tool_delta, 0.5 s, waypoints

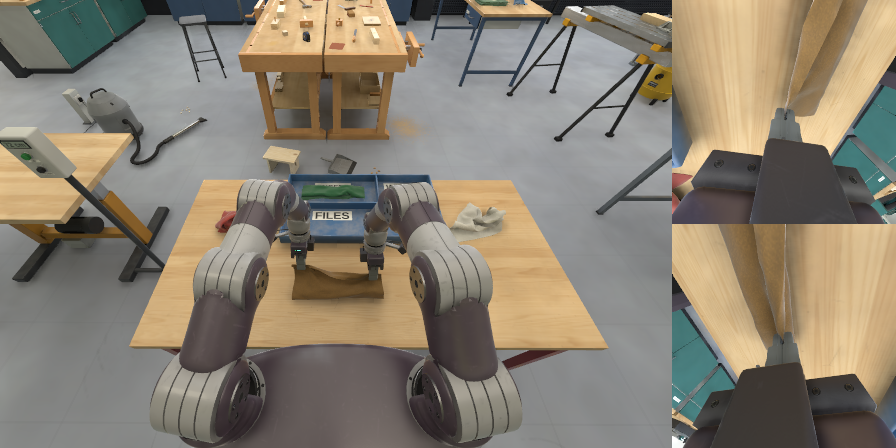R 127 825 416, 4 96 -29, 0 29 96, 3. L -121 814 450, -3 95 -30, 0 -30 -95, 2. Base. Head 0 52. Camera 1687, 0 79 61, 100 0 0

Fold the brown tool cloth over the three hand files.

R502517504494500500503 L502471512506501500498
